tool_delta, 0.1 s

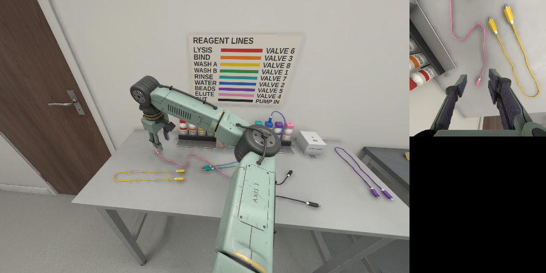R -182 395 520, -1 97 24, -51 20 -84, 45. Base. Head 6 36. Camera 1364, 0 58 81, 100 0 0

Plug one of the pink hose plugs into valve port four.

R458502532490502531500 B500500500 E500501
